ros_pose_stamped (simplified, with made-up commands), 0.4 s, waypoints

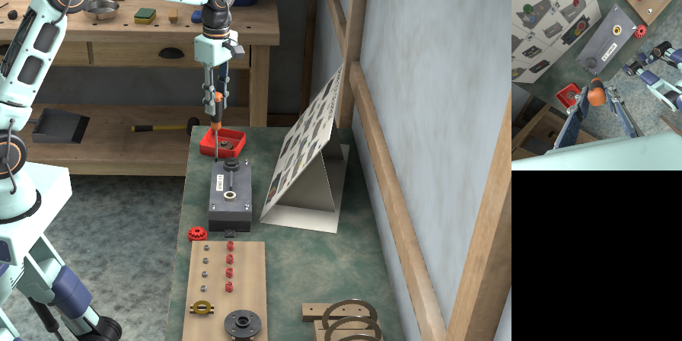R 400 390 243, -1 -1 -100, -38 -93 1, 32. Base. Camera 799 -1054 1051, -16 81 -56, 98 22 3
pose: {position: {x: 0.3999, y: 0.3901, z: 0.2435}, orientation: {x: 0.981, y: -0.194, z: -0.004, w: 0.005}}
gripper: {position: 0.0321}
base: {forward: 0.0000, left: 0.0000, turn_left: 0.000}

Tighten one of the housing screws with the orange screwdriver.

pose: {position: {x: 0.4000, y: 0.3913, z: 0.2394}, orientation: {x: 0.780, y: -0.626, z: -0.003, w: 0.005}}
gripper: {position: 0.0226}
base: {forward: -0.0001, left: 0.0002, turn_left: 0.000}
